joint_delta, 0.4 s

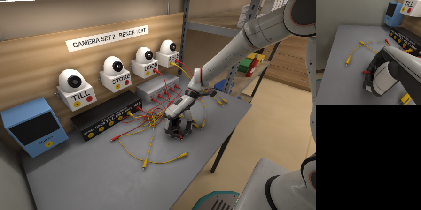R joints 20 29 112 25 77 -122, 481 16 797, -38 22 -90, 52 86 0, 0, tips 24 52 153, 26 79 156, 9 62 97, -14 57 87, -30 57 78. Torso joints 438. Base. Camera 240 401 1344, 55 -55 -63, -71 -71 0

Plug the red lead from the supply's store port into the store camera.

R500498498498503501501t504525487i505476485m500500494r499502494l499502495
